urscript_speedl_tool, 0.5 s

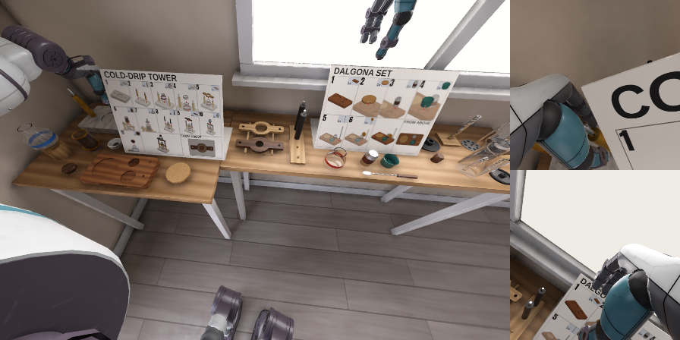R 294 173 489, -1 100 0, 1 0 100, 65, tips 21 15 153, 30 101 155, 6 102 154. L -595 423 634, 0 100 0, 29 0 -96, 21, tips 22 -29 154, 23 -87 155, 9 -54 92. Base. Camera 556, 0 83 55, 100 0 0

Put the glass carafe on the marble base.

speedl(in_tool([-0.008, -0.041, 0.087, 0.00, 0.00, 0.17]), a=5) # right
rq_move(117) # right
set_thumb([0.000, 0.000, 0.000]) # right
set_index([0.000, -0.002, 0.000]) # right
set_middle([0.000, -0.003, -0.001]) # right
speedl(in_tool([0.001, 0.002, -0.092, 0.00, 0.00, 0.01]), a=5) # left
rq_move(209) # left
set_thumb([0.000, 0.000, 0.000]) # left
set_index([0.000, 0.000, 0.000]) # left
set_middle([0.000, 0.000, 0.002]) # left
set_base([0.000, 0.000, 0.000])
